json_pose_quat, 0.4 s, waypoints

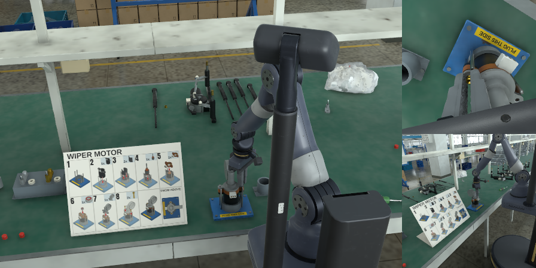R 428 136 129, 0 -1 -100, -70 72 -1, 8. Base. Camera -940 446 1200, 84 -10 -53, -13 -99 -2
{"arm": {"position": [0.428, 0.136, 0.129], "rotation": [0.000, -0.377, 0.926, -0.004], "gripper": 0.008}, "base": [0.000, 0.000, 0.000]}

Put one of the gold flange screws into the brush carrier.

{"arm": {"position": [0.428, 0.135, 0.124], "rotation": [0.004, -0.376, 0.927, 0.002], "gripper": 0.000}}
